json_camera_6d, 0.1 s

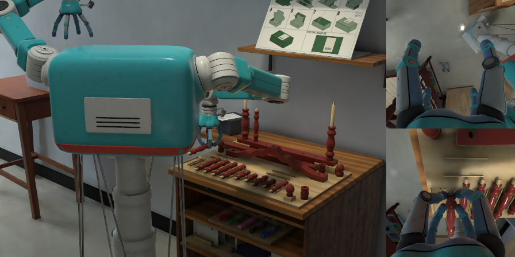R 63 60 2036, 1 96 29, 7 29 -95, 25, tips 0 -17 123, 20 0 123, 0 21 122, -19 0 122. L -462 -362 1986, 1 96 29, 99 2 -11, 126, tips 0 73 123, 73 0 123, 0 -73 123, -73 0 123. Base. Camera 746, -1 -95 -30
{"right": {"position": [0.063, 0.060, 2.036], "rotation": [0.998, -0.027, 0.064, 0.070, 0.292, -0.954], "gripper": 0.025, "thumb": [0.000, -0.017, 0.123], "index": [0.020, 0.000, 0.123], "middle": [0.000, 0.021, 0.122], "ring": [-0.019, 0.000, 0.122]}, "left": {"position": [-0.462, -0.362, 1.986], "rotation": [0.110, -0.294, 0.949, 0.994, 0.025, -0.108], "gripper": 0.126, "thumb": [0.000, 0.073, 0.123], "index": [0.073, 0.000, 0.123], "middle": [0.000, -0.073, 0.123], "ring": [-0.073, 0.000, 0.123]}, "base": [0.000, 0.000, 0.000]}

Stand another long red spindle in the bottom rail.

{"right": {"position": [0.069, 0.055, 2.039], "rotation": [0.997, -0.048, 0.058, 0.070, 0.307, -0.949], "gripper": 0.010, "thumb": [0.000, -0.009, 0.119], "index": [0.006, 0.000, 0.117], "middle": [0.000, 0.010, 0.117], "ring": [-0.007, 0.000, 0.117]}, "left": {"position": [-0.462, -0.362, 1.986], "rotation": [0.110, -0.294, 0.950, 0.994, 0.025, -0.108], "gripper": 0.126, "thumb": [0.000, 0.073, 0.123], "index": [0.073, 0.000, 0.123], "middle": [0.000, -0.073, 0.123], "ring": [-0.073, 0.000, 0.123]}, "base": [0.000, 0.000, 0.000]}
